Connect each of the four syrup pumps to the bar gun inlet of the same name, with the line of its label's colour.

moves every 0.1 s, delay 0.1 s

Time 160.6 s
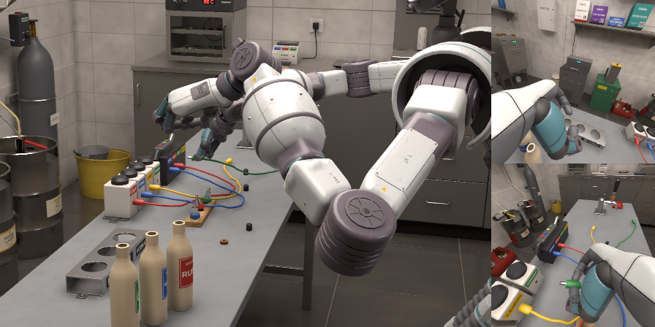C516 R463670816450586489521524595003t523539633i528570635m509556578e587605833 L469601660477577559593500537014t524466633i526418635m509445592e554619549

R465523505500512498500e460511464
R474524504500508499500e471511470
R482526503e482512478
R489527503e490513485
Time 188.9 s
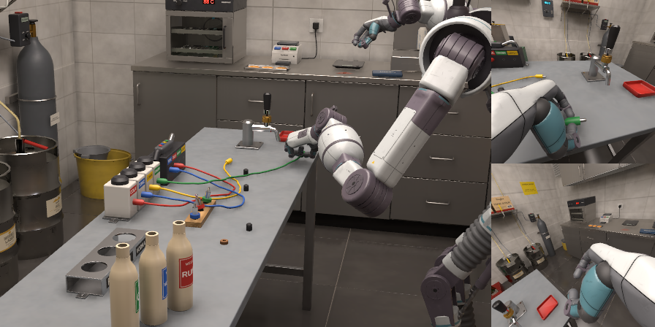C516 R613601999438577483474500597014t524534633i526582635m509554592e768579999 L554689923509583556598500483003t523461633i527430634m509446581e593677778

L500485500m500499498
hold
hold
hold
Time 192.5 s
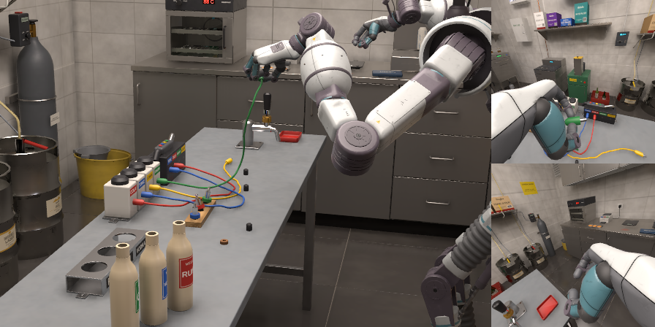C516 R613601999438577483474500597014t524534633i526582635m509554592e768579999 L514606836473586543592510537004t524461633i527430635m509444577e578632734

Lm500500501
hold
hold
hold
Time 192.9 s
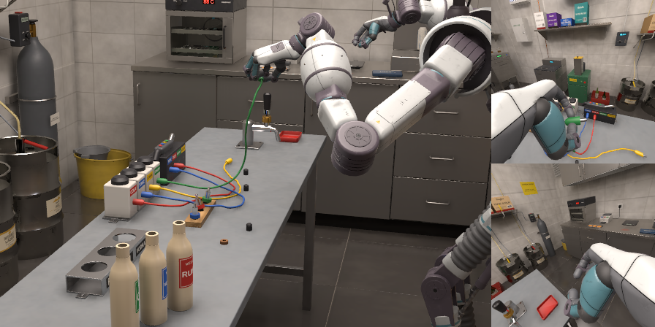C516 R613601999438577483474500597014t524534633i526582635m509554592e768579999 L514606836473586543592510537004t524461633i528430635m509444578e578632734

L500508487500495504500
L499516474500491508500e527500470
L500520468500490510500t503488495i501510495e534492459
L500519467500490510500t503490496i501509496e534492462
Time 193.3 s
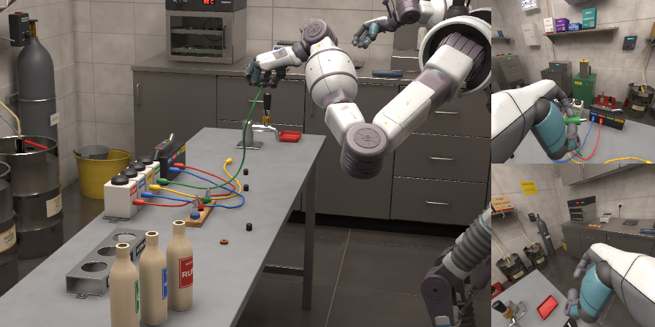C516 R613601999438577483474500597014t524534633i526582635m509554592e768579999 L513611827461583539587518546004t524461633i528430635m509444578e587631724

L500521469500489510500e534500471
L498524471500488511500e534509480
L495526476501486513500t502488495i501510494e529517489
L492528490503486513500t502486494i502513493
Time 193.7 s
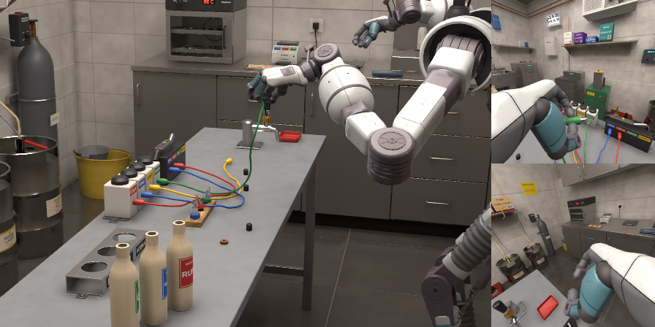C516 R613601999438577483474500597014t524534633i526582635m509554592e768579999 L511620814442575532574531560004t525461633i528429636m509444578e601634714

L490528508506487511500t502483492i502515491
L486525530508489508500t502481491i503516490
L484521547509492506500i504517489
L484518554509494505500t503483492i503515491e480546565
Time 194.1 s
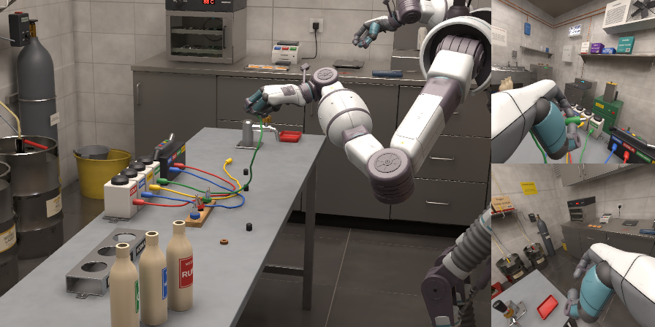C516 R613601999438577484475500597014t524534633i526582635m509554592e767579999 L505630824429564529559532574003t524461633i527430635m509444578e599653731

L486517554509494505500t502487494i502511494m500500499e483539564
L487515553510494505500t502490496i501508496e487534564
L487514554510493505500e490530566
L487512554510491505500i501509496e491526570
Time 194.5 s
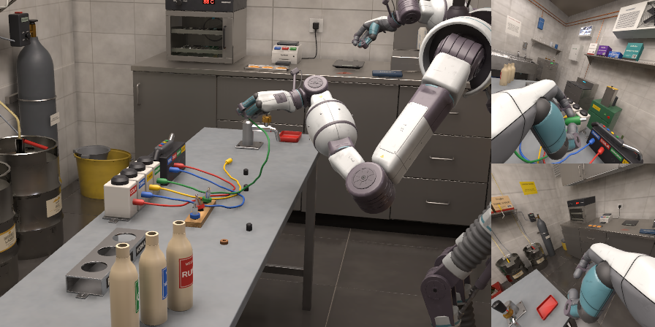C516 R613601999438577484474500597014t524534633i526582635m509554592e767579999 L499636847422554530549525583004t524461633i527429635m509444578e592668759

L489508554510489504500m500500501e491521574
L492501550509486502500e489514578
L492497542508484499500t502487494i502512494e490508579
L486504530504485496500t502485493i503514493e500509575
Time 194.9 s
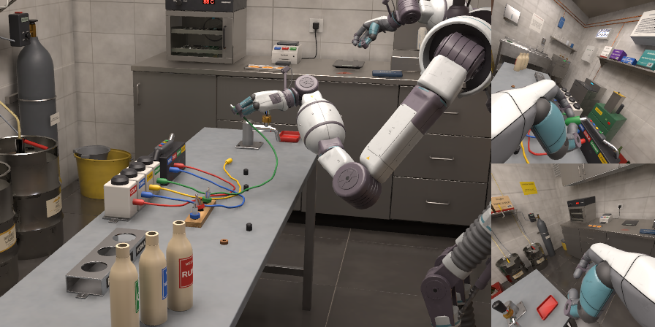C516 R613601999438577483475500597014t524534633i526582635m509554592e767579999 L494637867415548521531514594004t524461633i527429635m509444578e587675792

L479515519499487493500t502484492i503515492e510510570
L472525509495488489500t502485493i502513493e511506560
L468531504491490487500t503483492i502515492e500495544
L464536501490491486500t503480490i503517490e489486529
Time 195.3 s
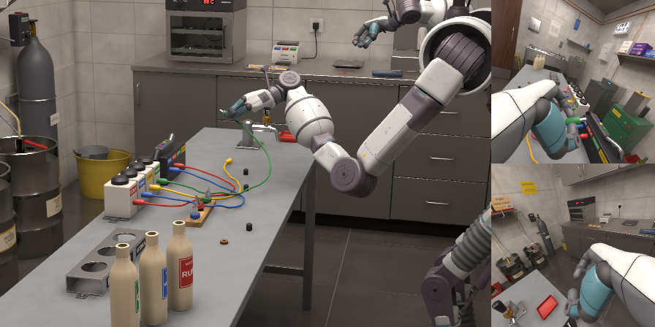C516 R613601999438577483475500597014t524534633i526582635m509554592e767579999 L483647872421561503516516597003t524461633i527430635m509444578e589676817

L466535498491492488500t503478489i504519489e485485520
L480521498495496493500i503519488
L494507498
Li503518489
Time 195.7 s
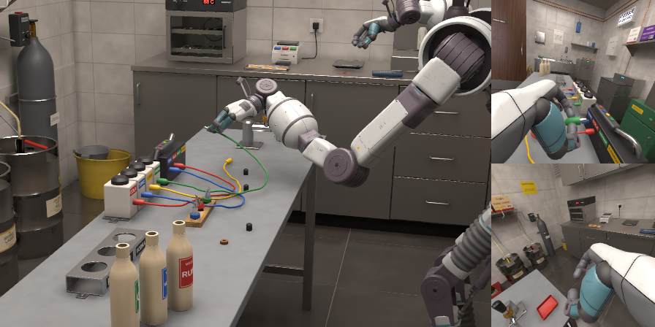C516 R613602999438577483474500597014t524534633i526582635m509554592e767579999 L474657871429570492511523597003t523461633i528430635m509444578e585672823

Lt504482491i502515491m500500499
Lt503486494i501511494m500499498
Lt503490495i501508496
L498501499m500501500
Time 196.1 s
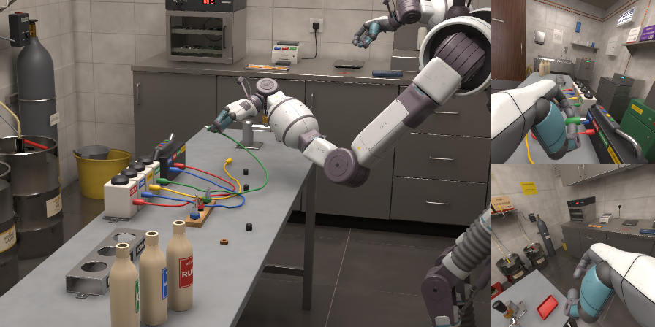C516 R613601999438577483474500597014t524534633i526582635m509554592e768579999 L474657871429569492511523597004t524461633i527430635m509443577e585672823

L498501499m500501501
hold
hold
hold
hold
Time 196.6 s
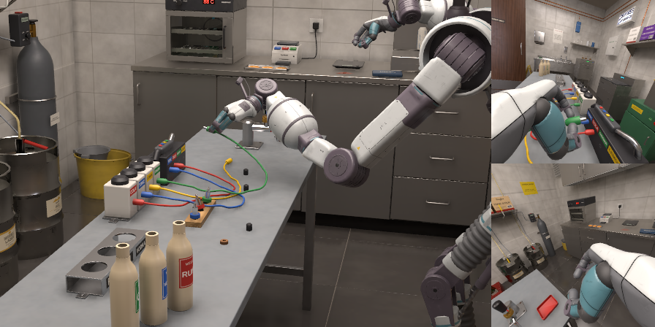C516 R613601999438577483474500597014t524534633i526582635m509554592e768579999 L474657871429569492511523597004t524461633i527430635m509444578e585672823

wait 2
L498502500499499499500
L484516500496496494500
L469531501492493489500
L466536501491492487500t501488495i502510495m500500501
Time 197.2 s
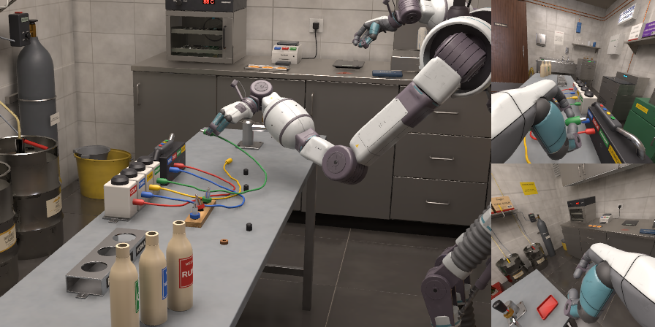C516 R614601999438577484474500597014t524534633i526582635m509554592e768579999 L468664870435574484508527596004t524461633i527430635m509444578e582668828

L471533502492493488500t501486494i502512494
L480530501495496493500t502484493i503513493
L487529500t502482491i503515491
L492530500t503480490i503517490e499497503
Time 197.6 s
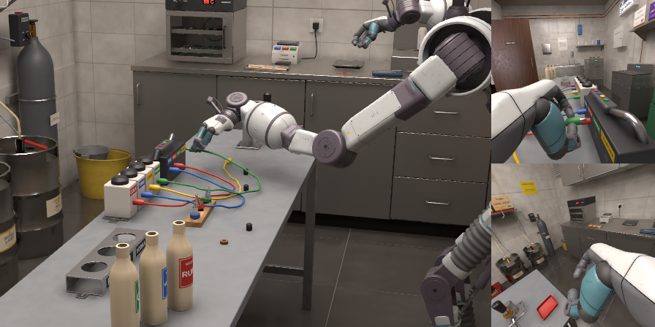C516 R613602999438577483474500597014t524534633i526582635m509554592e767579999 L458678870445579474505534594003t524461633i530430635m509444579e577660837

L494527501t503478489i501519489e500498502
L496517501t504478489e501500502
L499507501
Lt504482491i501515491m500500499
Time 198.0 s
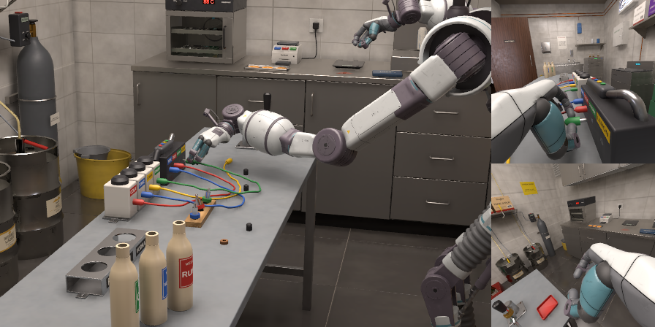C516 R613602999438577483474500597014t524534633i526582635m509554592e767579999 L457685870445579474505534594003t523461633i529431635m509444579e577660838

Lt504485493i501512494m500499498
Lt504490495i500508496
hold
L500500500i499508496m500501501
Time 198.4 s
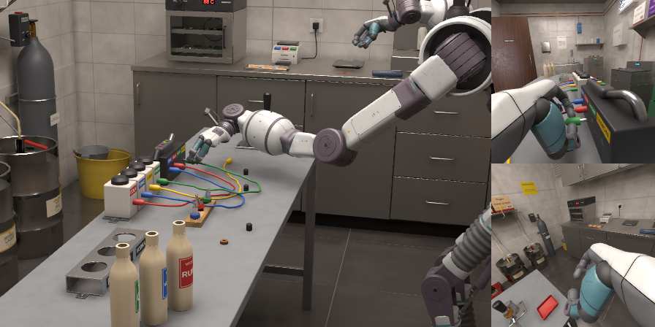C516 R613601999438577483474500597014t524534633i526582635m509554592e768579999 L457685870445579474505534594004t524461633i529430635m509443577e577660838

L501500500
hold
hold
hold
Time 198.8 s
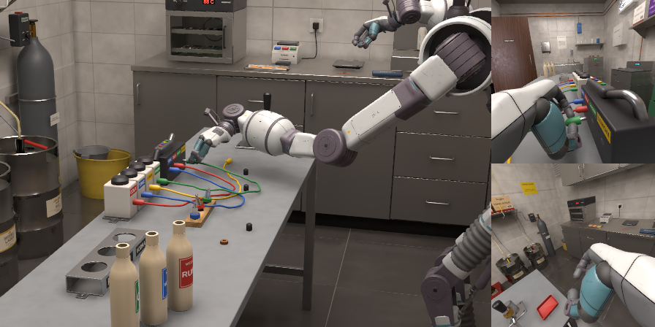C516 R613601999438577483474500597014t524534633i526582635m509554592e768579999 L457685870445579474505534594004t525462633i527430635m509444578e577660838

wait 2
L496501501499502496500
L493503502499504493500
L494502502499504495500t501488495m500500501
hold
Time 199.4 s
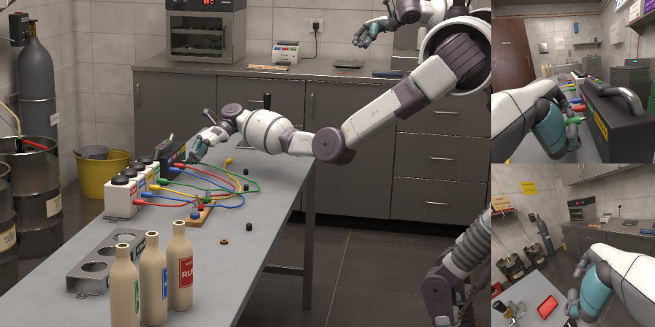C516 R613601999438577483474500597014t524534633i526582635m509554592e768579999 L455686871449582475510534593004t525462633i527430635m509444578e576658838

Lt501489495
hold
hold
hold
hold
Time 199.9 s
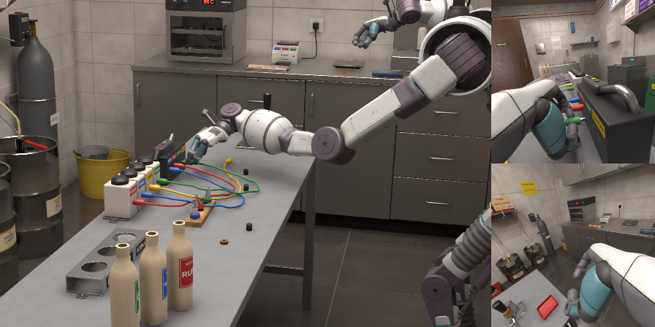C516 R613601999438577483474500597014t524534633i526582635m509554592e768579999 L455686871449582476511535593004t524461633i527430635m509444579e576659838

L497500501
L494500501
L493499502
L494499502
L496499501
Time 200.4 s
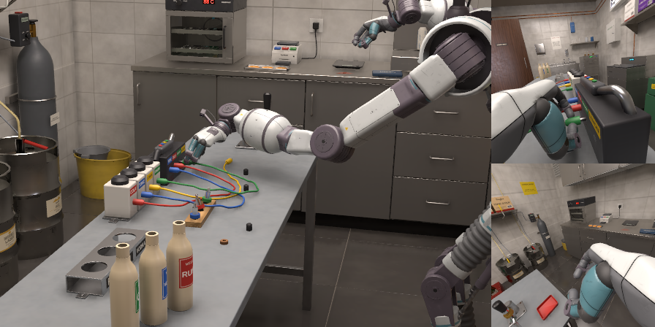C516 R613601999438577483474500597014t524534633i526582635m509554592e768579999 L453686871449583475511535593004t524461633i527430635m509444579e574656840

hold
Lt502487494i502510494
Lt502485493i503512493
Lt502480491i503516491
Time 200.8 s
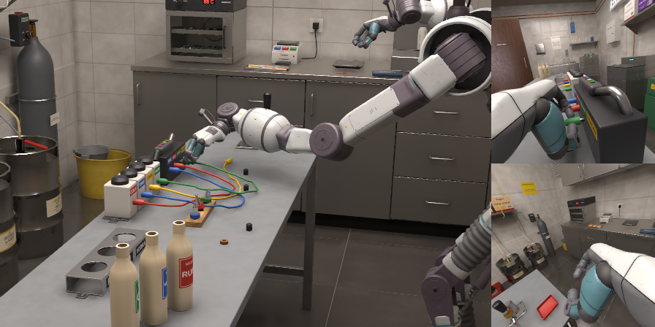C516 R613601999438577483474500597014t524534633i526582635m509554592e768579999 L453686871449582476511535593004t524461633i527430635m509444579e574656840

L496500501t503475487i504521487
L494500503t504473485i503524484
L492500504500500500500
L492501503500498500500
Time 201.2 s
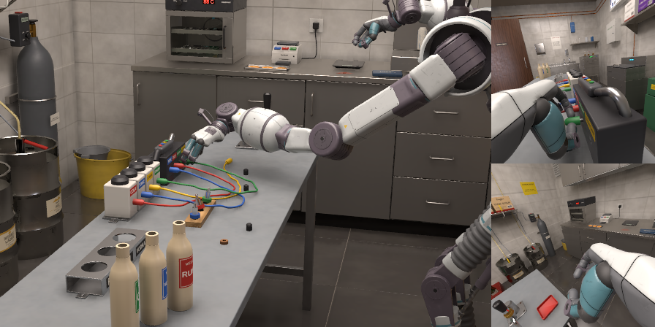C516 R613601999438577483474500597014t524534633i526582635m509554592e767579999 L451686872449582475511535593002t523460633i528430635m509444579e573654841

L491500504500497500500
L490500504
L493500503500499500500
L493500502
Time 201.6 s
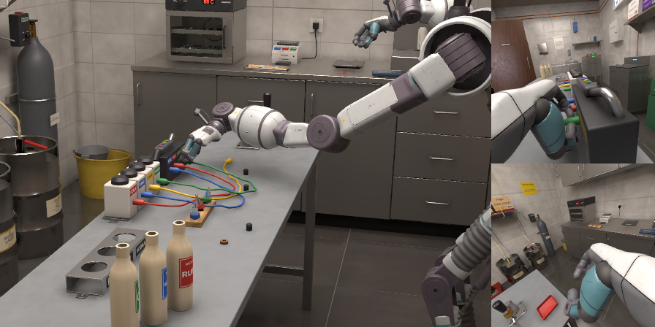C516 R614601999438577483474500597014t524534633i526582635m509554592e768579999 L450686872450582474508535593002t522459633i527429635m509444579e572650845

L493500502500500499500
hold
hold
L496500501
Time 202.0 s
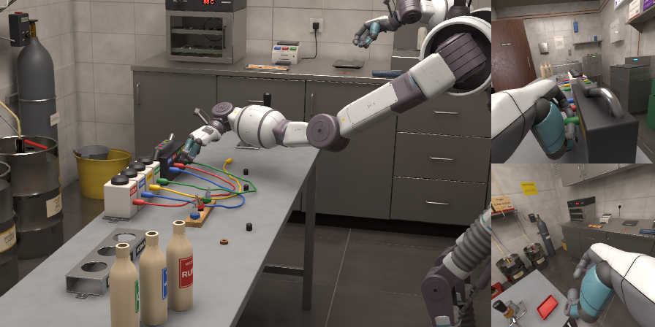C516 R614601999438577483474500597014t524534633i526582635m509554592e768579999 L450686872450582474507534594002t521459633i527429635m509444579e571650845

L498500501500500500500
L500500501
L501500500
L501500500
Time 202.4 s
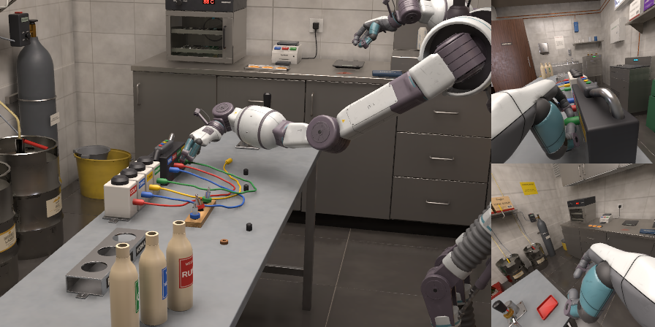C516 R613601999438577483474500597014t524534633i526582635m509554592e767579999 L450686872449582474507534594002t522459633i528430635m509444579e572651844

hold
hold
Lt502486494i502514493
Lt499500500i500501500
Lt500501500i501500500
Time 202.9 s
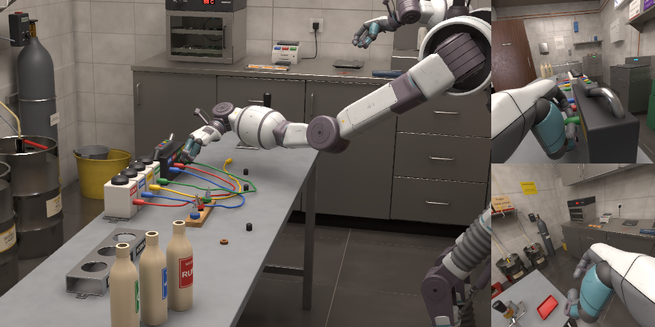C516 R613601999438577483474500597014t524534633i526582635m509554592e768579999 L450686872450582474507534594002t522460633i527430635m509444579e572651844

Li500499500
Lt500500499
L500500500t500500499i500499499
Lt500504499i500495499m500500501
Lt501508500i499489499m500501506
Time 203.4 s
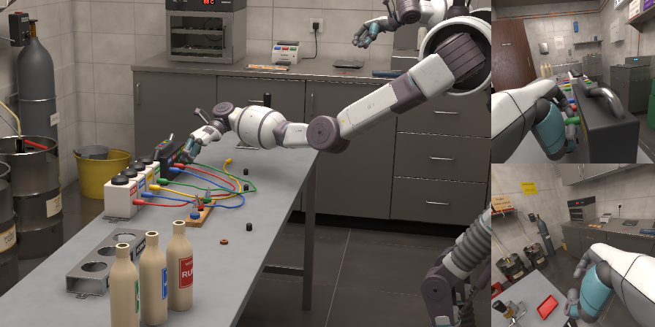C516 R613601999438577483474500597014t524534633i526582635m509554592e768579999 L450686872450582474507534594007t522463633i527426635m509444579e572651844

Lt502508500i498489500m500502509
Lt502502500i499494500m500502509
L501495501t501498500i499499500m500500507
L503487504t500496500i500501500m500499505
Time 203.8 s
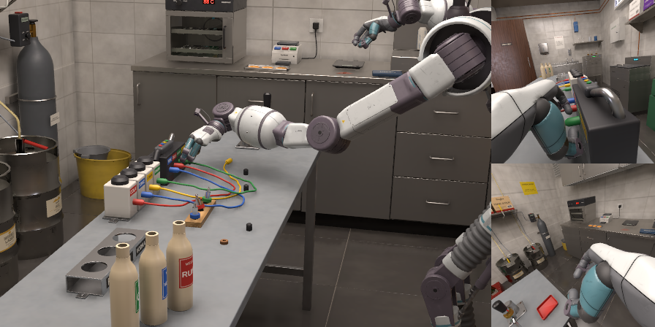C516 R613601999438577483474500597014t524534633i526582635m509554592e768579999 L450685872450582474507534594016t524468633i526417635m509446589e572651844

L506477504
L509469503m500500502
L511472502501504500500
L510482504502510498500
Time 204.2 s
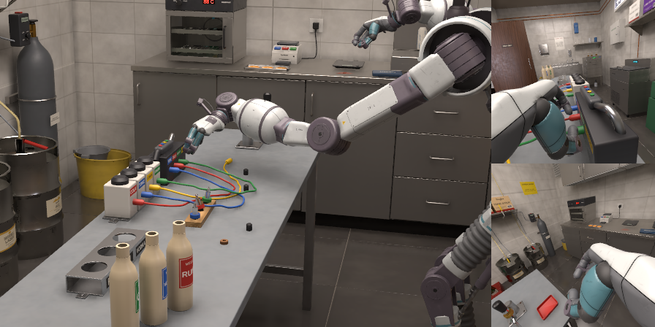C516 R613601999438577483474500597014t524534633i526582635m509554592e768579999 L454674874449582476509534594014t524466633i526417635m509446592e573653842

L510493504502515497500e507522473
L509496505502517497500
L511498507503518497500
L512498509503519497500
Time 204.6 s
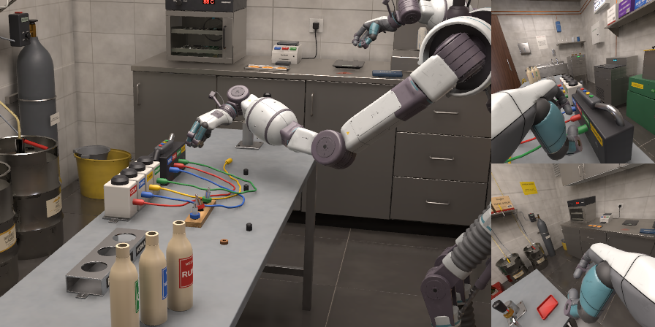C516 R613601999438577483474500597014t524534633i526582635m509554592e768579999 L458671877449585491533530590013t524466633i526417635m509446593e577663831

L513499509503519497500
L512500509503518497500
L510500508503518497500
L509500507503518497500e506510474
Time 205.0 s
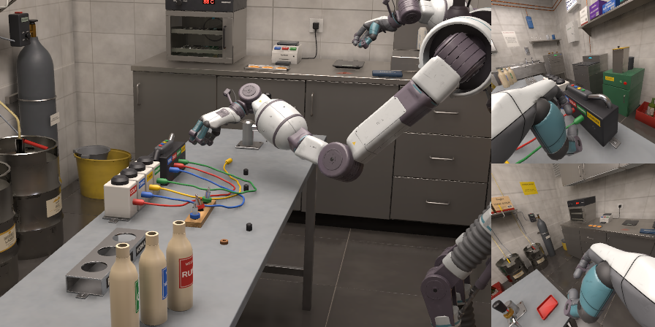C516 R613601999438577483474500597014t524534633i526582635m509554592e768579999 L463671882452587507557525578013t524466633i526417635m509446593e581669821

L508500506504518497500
L508499506504519497500
L508500506503519497500
L509500507503518497500
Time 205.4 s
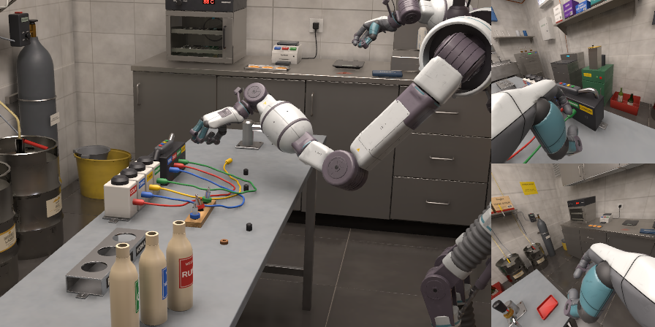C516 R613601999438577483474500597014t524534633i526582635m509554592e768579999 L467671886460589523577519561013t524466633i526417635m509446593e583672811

L509501508504518496500
L508501508504518496500e500501477
L507502507503519497500
L507503506503519497500
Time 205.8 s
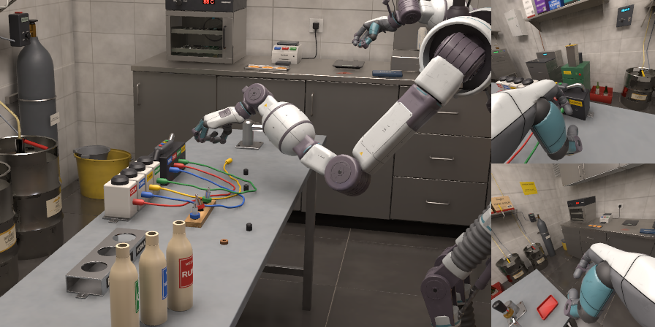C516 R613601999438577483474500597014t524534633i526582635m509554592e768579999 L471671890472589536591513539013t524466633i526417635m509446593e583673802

L507503506504518496500
L506504506504518496500
L507507507504518496500
L508509509504518496500
